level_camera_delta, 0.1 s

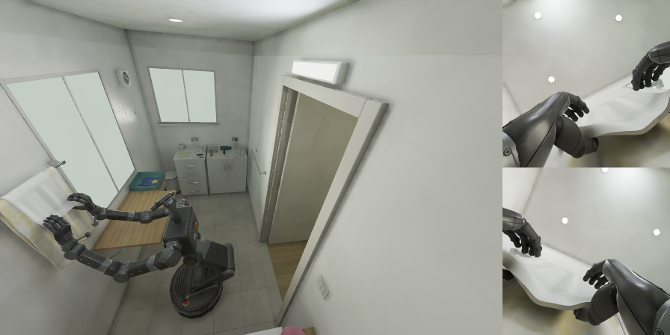R -1094 826 761, -68 -60 -42, 62 -78 12, 50, tips 15 15 124, 21 79 125, 4 81 125, -13 78 122, -28 80 109. L -1067 825 618, -78 -61 15, -62 77 -11, 50, tips 15 -16 124, 21 -81 125, 4 -81 125, -12 -78 122, -28 -80 109. Base. Camera 1398, 3 54 84, 100 -6 0

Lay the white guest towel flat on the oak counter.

R500501501500500500494t500506500i500497500m500498500r500497500l500497500 L500500500500500500493t500493500i500504500m500502500r500502500l500502500 B500500500
